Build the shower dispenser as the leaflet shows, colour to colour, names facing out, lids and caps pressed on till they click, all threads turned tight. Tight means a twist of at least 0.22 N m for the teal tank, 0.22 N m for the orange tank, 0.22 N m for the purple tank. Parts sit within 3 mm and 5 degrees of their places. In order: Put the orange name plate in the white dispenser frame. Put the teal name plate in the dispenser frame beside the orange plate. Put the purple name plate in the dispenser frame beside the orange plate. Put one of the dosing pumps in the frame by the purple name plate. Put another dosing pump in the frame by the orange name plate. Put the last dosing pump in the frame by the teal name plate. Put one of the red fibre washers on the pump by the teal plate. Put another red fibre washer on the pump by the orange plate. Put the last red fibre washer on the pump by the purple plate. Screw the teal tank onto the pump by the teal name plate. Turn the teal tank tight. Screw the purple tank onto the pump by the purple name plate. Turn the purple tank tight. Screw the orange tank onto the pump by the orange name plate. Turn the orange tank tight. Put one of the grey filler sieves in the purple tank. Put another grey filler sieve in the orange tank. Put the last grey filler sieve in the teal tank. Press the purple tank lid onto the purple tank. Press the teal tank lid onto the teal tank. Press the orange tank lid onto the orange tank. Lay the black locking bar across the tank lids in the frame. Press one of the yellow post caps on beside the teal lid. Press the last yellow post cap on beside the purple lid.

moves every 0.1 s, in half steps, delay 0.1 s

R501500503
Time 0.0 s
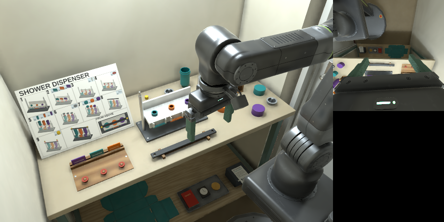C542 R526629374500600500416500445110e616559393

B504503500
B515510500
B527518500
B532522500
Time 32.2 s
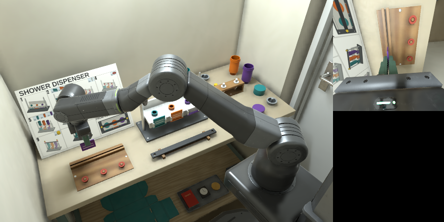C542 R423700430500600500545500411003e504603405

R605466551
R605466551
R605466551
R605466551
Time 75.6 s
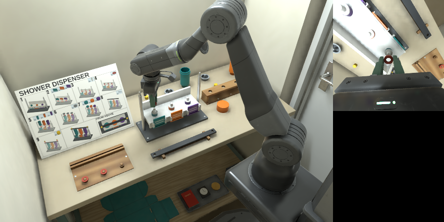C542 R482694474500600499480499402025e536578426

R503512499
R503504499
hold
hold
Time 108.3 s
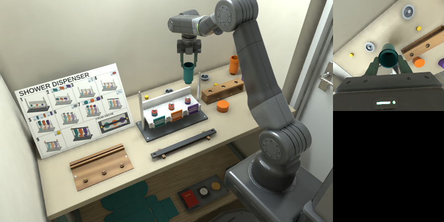C542 R520682533501600500600499499051e552585455

R420454419500460500500
R424454414500460500500
R429456410499460502500
R436462404497460501500
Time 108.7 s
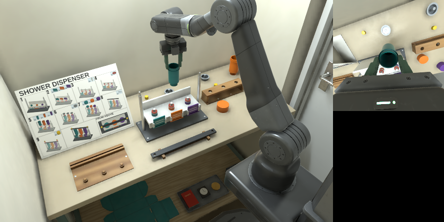C542 R500672514500600501594500533051e547578440

R442470398498458499500
R447476395500458500500
R456482394500462500500
R465488399499466502500
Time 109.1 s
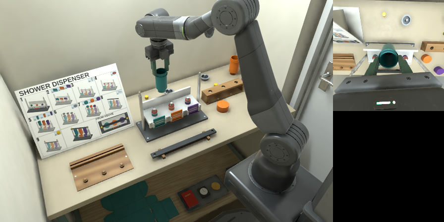C542 R489666495500600500582499558051e547574430

R474500417499472502500
R484514435498478499500
R493532459498486499500
R497542478499492502500
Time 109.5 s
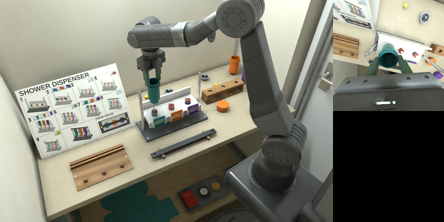C542 R482667475501600500566500575051e546571421

R501536490
R501524496500500500500
R503512499
hold
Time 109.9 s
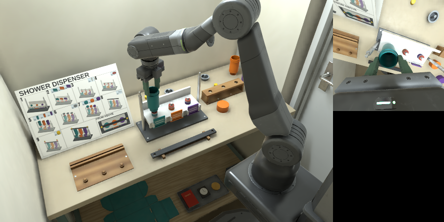C542 R482675474500600500565500576051e544572421

hold
hold
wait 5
R504498499
hold
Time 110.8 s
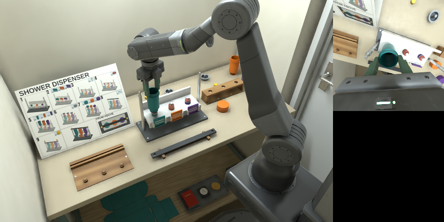C542 R482675474500600500565500576051e544572421

hold
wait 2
R503502499
R504506499
R504508499
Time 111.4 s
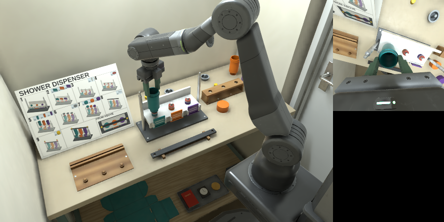C542 R482676474500600500565500576051e544573421

R503508499
R503508499
R503508499
R503508499
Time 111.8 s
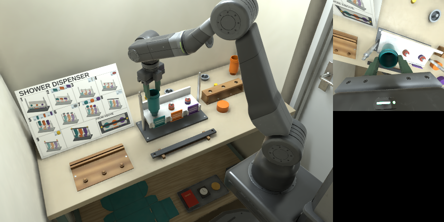C542 R482677474500600500565500576051e544573422

R503508499
R503508499
hold
R503498499
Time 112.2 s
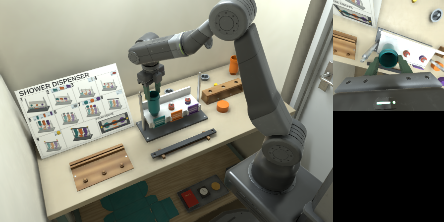C542 R482679474500600500565500576051e543574422

hold
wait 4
R503498499500542500500
R503498499500586500500
R503498499500604500500
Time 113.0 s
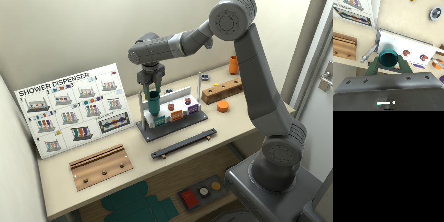C542 R482679474500600500574500568051e543574422

R503498499500604500500
R503498499500604500500
R503498499500604500500
R503498499500604500500
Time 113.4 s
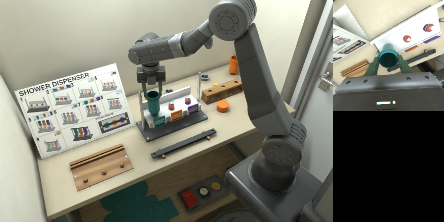C542 R482679474500600500600500497051e543574422

R503498499500604500500
R503498499500604500500
R503498499500604500500
R503498499500604500500
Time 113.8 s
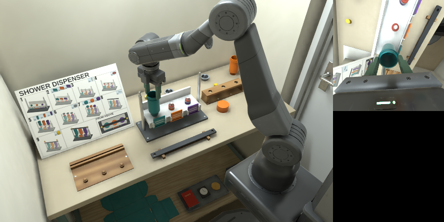C542 R482680474500600500561500421051e543573422

R503498499500604500500
R503498499500604500500
R503498499500604500500
R503498499500604500500
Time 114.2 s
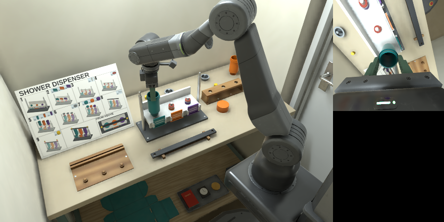C542 R482680474500600500497500400051e543573422

R503498499500604500500
R502498501500604500500
R502498501500604500500
R502498501500604500500
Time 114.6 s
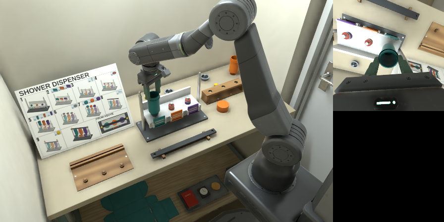C542 R482680474500600500428500431051e543573422

R502498501500604500500
R502498501500604500500
R502498501500604500500
R502498501500604500500
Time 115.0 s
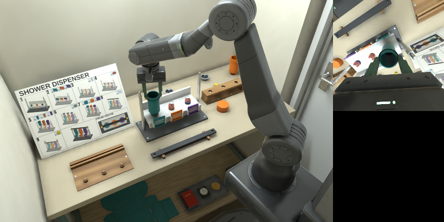C542 R482680473500600500400500502051e543574422

R503498499500604500500
R503498499500604500500
R504498501500604500500
R504498499500604500500
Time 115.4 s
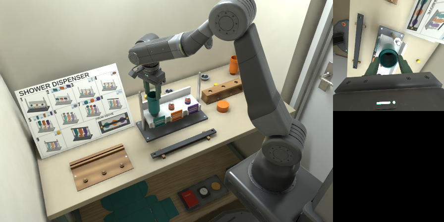C542 R482680474500600500438500578051e543574422

R504498499500604500500
R503498499500604500500
R503498499500598500511
R504498499500562500500
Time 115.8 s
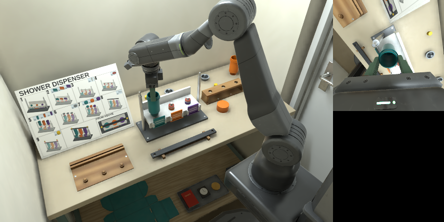C542 R482680474500600500510500599051e543574422

hold
hold
R503498499500492500500
R501498498500456500500
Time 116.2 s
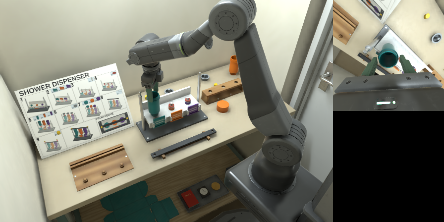C542 R482680474500600500527500596062e543574422

R503500499500418500500
R503500499500400500500
R503498499500396500500
R503498499500396500500
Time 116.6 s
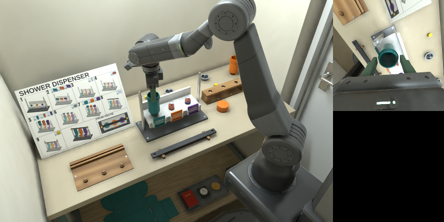C542 R482680474500600500468500595062e543574422

R503498499500396500500
R503498499500396500500
R503498499499396502500
R503498499500396500500
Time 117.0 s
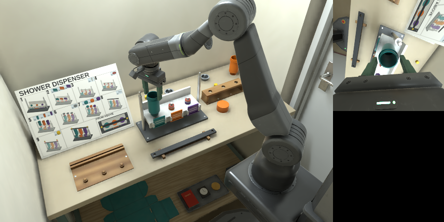C542 R482680474500600500411500545062e543574422

R503498499500396500500
R503498499500396500500
R504498501500396500500
R503498499500396500500
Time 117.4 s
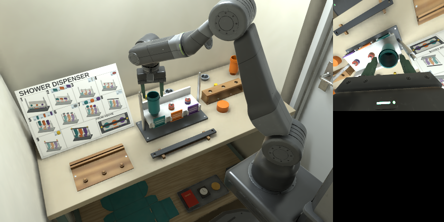C542 R482680474500600500402500478062e543574422

R503498499500398500500
R503498499500396500500
R503498499500396500500
R503498499500396500500
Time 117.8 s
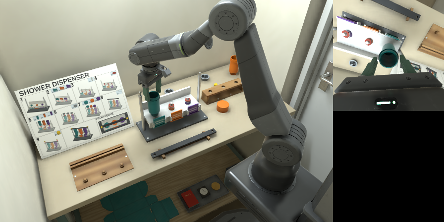C542 R482680474500600500446500416062e543574422

R503498499500396500500
R503498499500396500500
R503498499500396500500
R503498499500396500500
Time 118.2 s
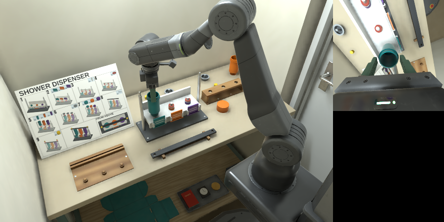C542 R482680474500600500521500402062e543574422

R503498499500396500500
R503498499500396500500
R503498499499396502500
R503498499499398502500
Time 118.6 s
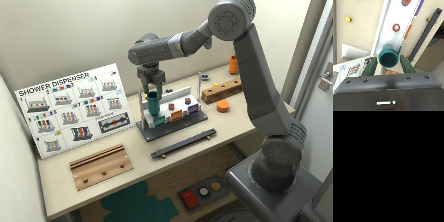C542 R482680474501600500589499454062e543574422

R504498499502398501500
R504498499502396501500
R503498499500396500500
R503498499500396500500
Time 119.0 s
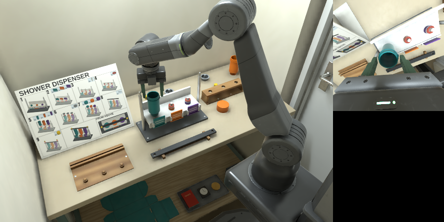C542 R482680474500600500596500529062e543574422

R503500499500402500500
R503498499500440500500
R503498499500478500500
hold
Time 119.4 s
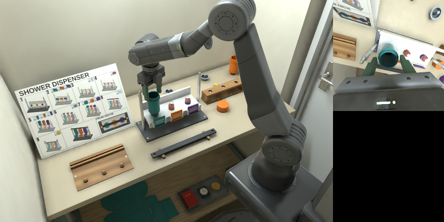C542 R482680474501600500566499575062e543574422

R503498499499500502460
R503498499499502502460
R503498499500502500460
hold
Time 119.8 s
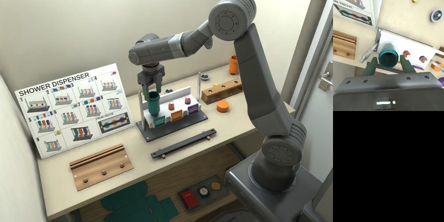C542 R482680474500600500565500576062e543574422

hold
R503498499500500500490
R503498499500500500490
R503498499500500500490
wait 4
R503500499500544500500
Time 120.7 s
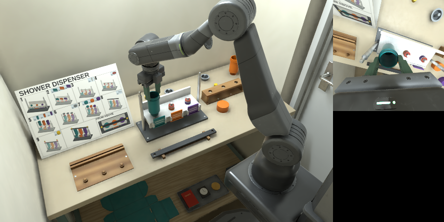C542 R482680474500600500565500576051e543574422

R503500499500586500500
R503500499500602500500
R503500499500604500500
R503500499500604500500
